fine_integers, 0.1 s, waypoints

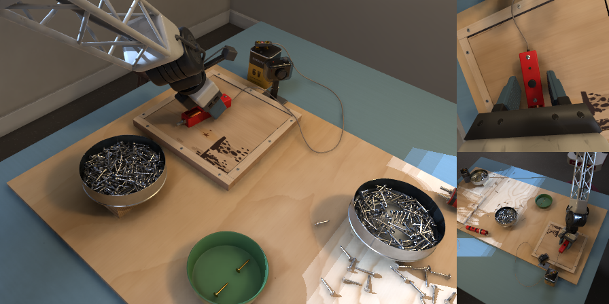R 1113 252 45, 52 -8 -85, -15 -99 0, 48. Camera 571 -215 601, 57 42 -70, 64 -77 6
111346,25231,4456,29718,-2285,8501,4850

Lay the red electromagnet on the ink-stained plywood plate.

111311,25194,4432,29680,-2234,8567,5566
